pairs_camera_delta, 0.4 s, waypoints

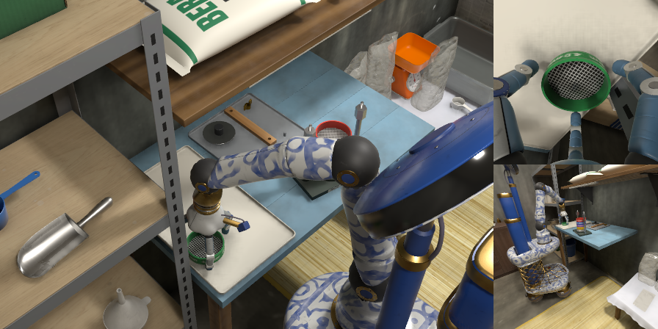R -99 187 1585, -7 65 76, -75 46 -47, 107, tips 0 -62 147, 53 30 146, -53 31 147. Base. Camera 2091, 0 -67 -74

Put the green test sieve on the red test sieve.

position x=+0 y=+2 z=+2 rotation rx=+0.0 ry=-0.1 rz=+0.0 grip=-7 thumb thumb_x=+0 thumb_y=+7 thumb_z=+0 index index_x=-5 index_y=-3 index_z=+0 middle middle_x=+4 middle_y=-2 middle_z=+0 | base forward=+0 left=+0 turn_left=+0.0
